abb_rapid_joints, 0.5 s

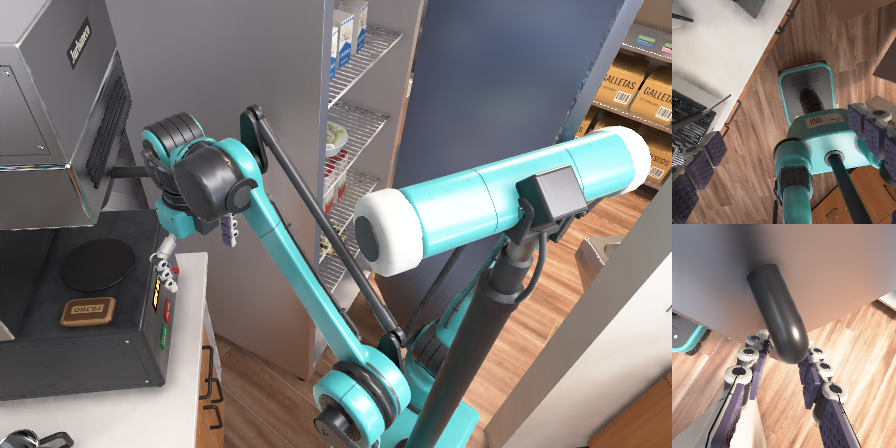R joints 100 32 97 26 105 -117, 41 -735 1239, 47 18 -87, 35 -94 0, 29. L joints -7 3 53 0 90 7, 407 131 1493, 0 0 -100, 0 -100 0, 116. Torso joints 254. Camera -58 427 2136, 39 -58 -71, -79 -60 6
T_ROB_R: MoveAbsJ [100.4,31.8,96.9,26.5,104.9,-117.1], vmax, fine, tool0;
T_ROB_R: g_MoveTo 29.1;
T_ROB_L: MoveAbsJ [-6.7,2.9,53.1,0.0,90.0,6.7], vmax, fine, tool0;
T_ROB_L: g_MoveTo 116.0;
Set_torso [253.5];

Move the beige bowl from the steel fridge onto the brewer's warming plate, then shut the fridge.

T_ROB_R: MoveAbsJ [102.3,33.3,94.3,21.2,102.8,-120.2], vmax, fine, tool0;
T_ROB_R: g_MoveTo 114.7;
T_ROB_L: MoveAbsJ [-6.7,2.9,53.1,0.0,90.1,6.7], vmax, fine, tool0;
